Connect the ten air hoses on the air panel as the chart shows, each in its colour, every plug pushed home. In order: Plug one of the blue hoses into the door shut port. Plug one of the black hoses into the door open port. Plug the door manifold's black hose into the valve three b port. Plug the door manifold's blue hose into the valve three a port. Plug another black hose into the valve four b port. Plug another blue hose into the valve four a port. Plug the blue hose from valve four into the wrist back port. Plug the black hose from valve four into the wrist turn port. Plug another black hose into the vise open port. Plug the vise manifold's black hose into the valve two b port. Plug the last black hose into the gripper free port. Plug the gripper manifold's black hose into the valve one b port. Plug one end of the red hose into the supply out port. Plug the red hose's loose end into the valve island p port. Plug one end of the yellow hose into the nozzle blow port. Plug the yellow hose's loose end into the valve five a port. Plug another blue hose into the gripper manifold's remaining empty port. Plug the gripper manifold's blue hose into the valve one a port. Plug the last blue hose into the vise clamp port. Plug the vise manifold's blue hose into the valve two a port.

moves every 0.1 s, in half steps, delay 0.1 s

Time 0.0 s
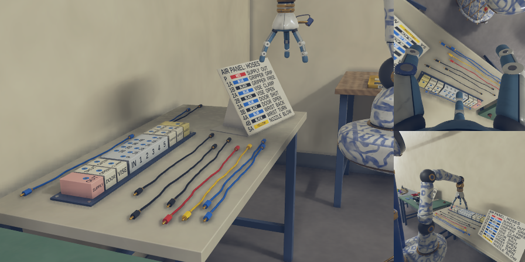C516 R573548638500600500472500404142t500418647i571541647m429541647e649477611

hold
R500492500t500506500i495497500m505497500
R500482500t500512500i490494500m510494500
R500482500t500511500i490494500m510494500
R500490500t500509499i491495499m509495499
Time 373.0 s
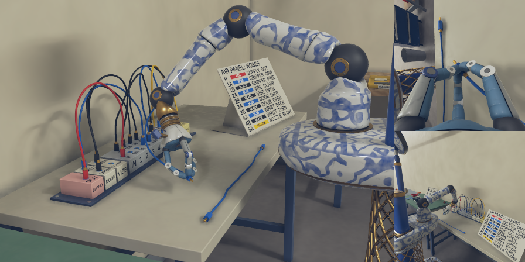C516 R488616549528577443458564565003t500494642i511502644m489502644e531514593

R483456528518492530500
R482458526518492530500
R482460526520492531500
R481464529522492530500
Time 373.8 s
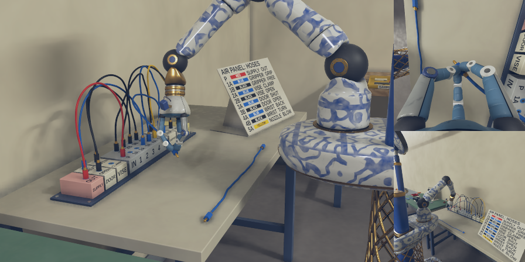C516 R479601563494595470430517569002t500495642i511502644m489502644e544489587

R473498541523492527500
R474500542526490529500
R472500543526490529500
R474500542525492527500
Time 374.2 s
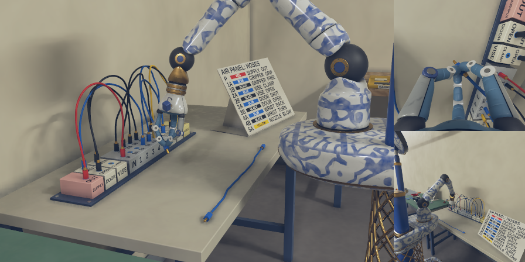C516 R473601573476596487424490564002t500495642i511502644m489502644e547485583

R474502542527492526500
R474502542529492525500
R474502542528492523500
R474502542528492523500
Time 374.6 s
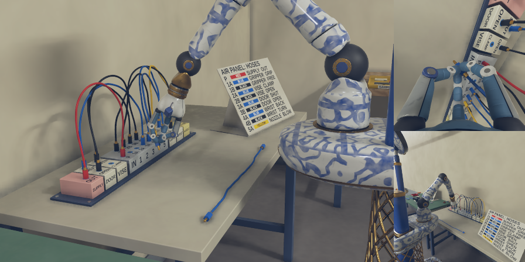C516 R466601582458591503424463554002t500495641i511502644m489502644e545483576

R474504542530492523500
R472504543530494523500
R471506541530494523500
R466510541527496520500
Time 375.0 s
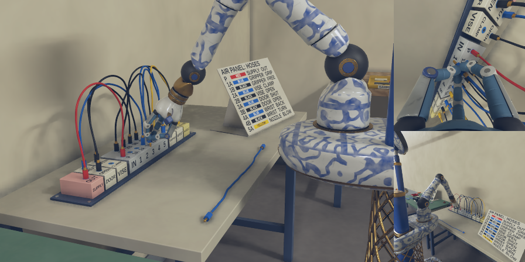C516 R459602592443580517429441539002t500495641i511502644m489502644e539485562

R459514537521498515500
R455520533514498509500e461550477
R454524526e466546494
R459520520
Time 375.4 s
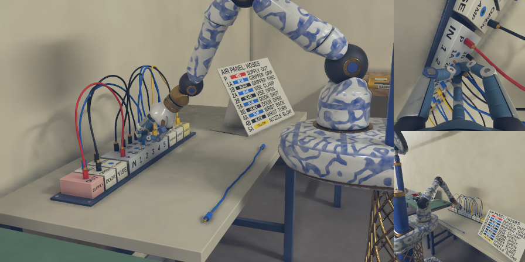C516 R451604600434570527435429528002t500495641i511502644m489502644e530495554

R469512514
R484506508
hold
R500500500501500502500
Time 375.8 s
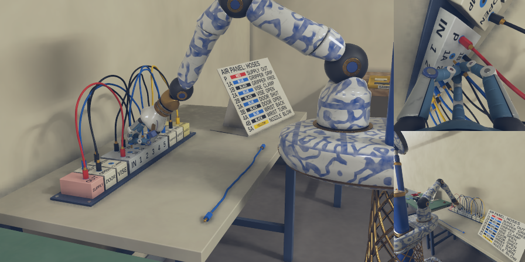C516 R444607603434570527436428527002t500495641i511502644m489502644e526500556

hold
hold
hold
R496506500499500496500
